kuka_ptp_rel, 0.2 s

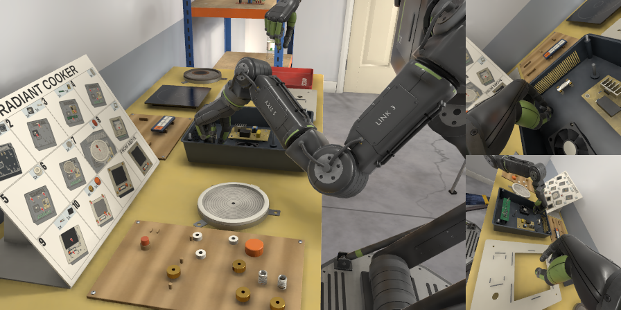R joints 80 88 -74 116 112 -63 -35, 384 -322 195, 1 1 -100, 53 85 1, 6, tips 15 32 125, 16 61 125, 6 43 74, -10 41 66, -22 39 59. L joints 34 13 -42 101 13 -87 38, 513 48 31, -2 -3 -100, -99 12 1, 2, tips 16 -35 124, 16 -59 125, 7 -45 62, -10 -43 56, -22 -42 51. Torso joints 352. Base. Camera 293 965 506, 16 -87 -47, -98 -18 0

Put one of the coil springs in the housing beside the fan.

R: GRIP(5.8)
L: GRIP(0.0)
L: SET_thumb({thumb_x -0.8, thumb_y 6.0, thumb_z 2.3})
L: SET_index({index_x -1.2, index_y -6.8, index_z 2.3})
